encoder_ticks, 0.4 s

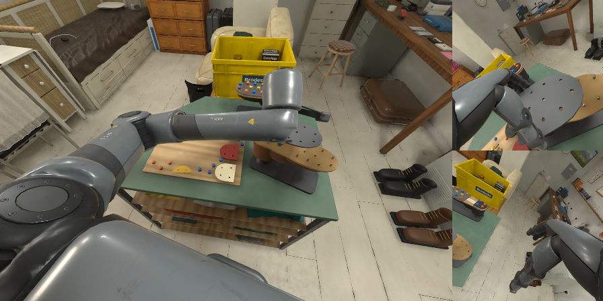R joints 62 90 -13 111 92 -100 38, 505 -335 1282, 0 0 -100, 100 0 0, 96, tips 17 -13 122, 29 106 123, 6 107 125, -18 107 121. L joints 53 38 -54 121 30 -91 73, 550 -8 981, 7 -8 -99, -99 9 -8, 96, tips 19 25 116, 28 -92 127, 6 -91 124, -16 -86 123. Torso joints 617. Base. Head 21 53. Camera 120 27 1364, 57 22 -79, 36 -93 0
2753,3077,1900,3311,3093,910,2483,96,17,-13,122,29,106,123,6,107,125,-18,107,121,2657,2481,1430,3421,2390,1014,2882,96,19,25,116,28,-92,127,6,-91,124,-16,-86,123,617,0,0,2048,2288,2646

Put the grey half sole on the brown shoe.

2753,3076,1900,3312,3094,910,2484,96,17,-13,122,29,106,124,6,107,125,-18,107,121,2719,2351,1353,3287,2347,1048,2912,85,17,19,118,27,-89,128,6,-85,124,-15,-79,123,617,0,0,2048,2288,2646
